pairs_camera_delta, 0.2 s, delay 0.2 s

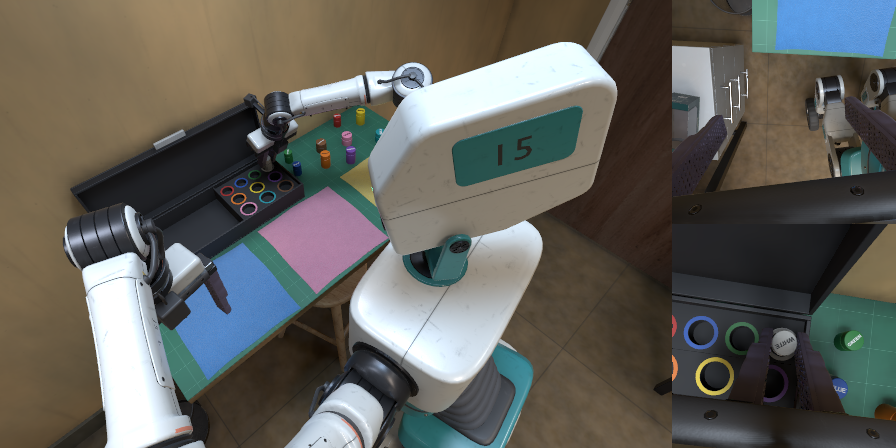R -199 -183 1151, -26 31 91, 74 -54 40, 24. L -221 174 604, 2 61 79, 60 -64 48, 128. Base. Camera 1646, -2 -61 -79

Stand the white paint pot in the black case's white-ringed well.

R: position x=+0 y=-1 z=-1 rotation rx=-0.2 ry=-0.3 rz=+0.3 grip=+15 | L: position x=+0 y=+0 z=+0 | base forward=+0 left=+0 turn_left=+0.0
